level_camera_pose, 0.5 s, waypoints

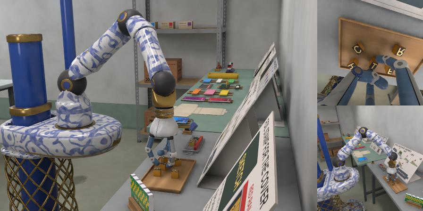R 13 436 1063, 0 100 0, -55 0 -83, 36, tips 0 28 103, 22 12 146, -21 12 146. Base. Camera 467, 0 23 97, 100 2 0
R503609516500600500445500417036t500500500i500500500m500500500 B500500500

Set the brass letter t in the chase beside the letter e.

R503609516500600500445500416028i495497500m505497500
